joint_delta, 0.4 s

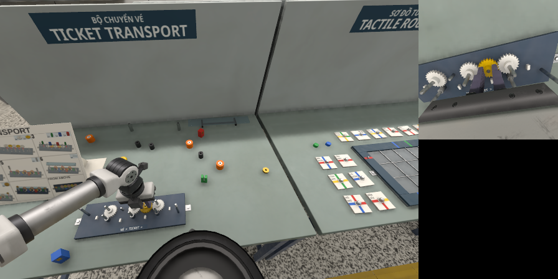R joints -96 102 110 132 94 67 -34, 528 198 855, 0 0 -100, 0 -100 0, 18. Torso joints 677. Base. Camera 250 -10 1470, 69 -9 -72, -12 -99 0

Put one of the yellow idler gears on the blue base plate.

R501499502500502500499510 B500500500
